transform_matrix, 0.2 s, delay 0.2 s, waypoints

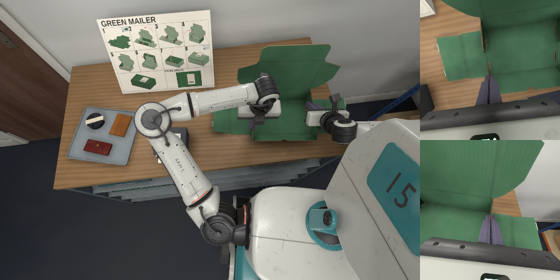R 529 -77 45, 74 9 -67, 12 -99 0, 2. L 403 151 72, 7 1 -100, 10 -99 0, 2. Base. Camera 46 234 819, 35 9 -93, 11 -99 -5
right matrix: 0.667 0.118 0.736 0.529 0.077 -0.993 0.089 -0.077 0.741 -0.003 -0.671 0.045; gripper: 0.002
left matrix: 0.992 0.102 0.070 0.403 0.102 -0.995 0.010 0.151 0.071 -0.003 -0.998 0.072; gripper: 0.002
base: 0.000 0.000 0.000

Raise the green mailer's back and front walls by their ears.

right matrix: 0.690 0.129 0.712 0.527 0.091 -0.992 0.091 -0.076 0.718 0.002 -0.696 0.036; gripper: 0.000
left matrix: 0.992 0.107 0.064 0.412 0.107 -0.994 -0.001 0.153 0.064 0.007 -0.998 0.069; gripper: 0.000
